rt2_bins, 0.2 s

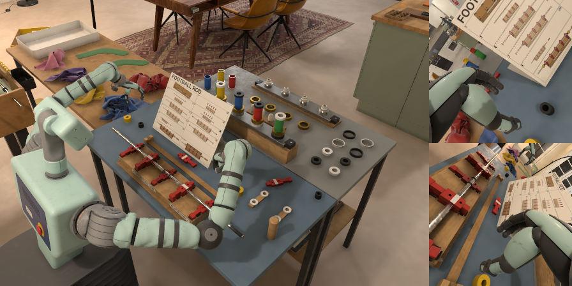R 551 -227 141, 2 -1 -100, 23 97 0, 56, tips 12 5 104, 18 73 105, 3 74 105. L 599 428 141, 1 0 -100, -96 27 -1, 56, tips 12 -5 104, 18 -74 105, 4 -74 105. Base. Camera -133 -919 1089, 53 56 -64, 73 -69 0

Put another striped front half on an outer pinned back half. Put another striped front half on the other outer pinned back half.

0 130 128 127 128 127 128 78 128 128 128 128 128 128 128 128 128 130 127 127 128 129 128 77 128 128 128 128 128 128 128 128 128 161 127 128
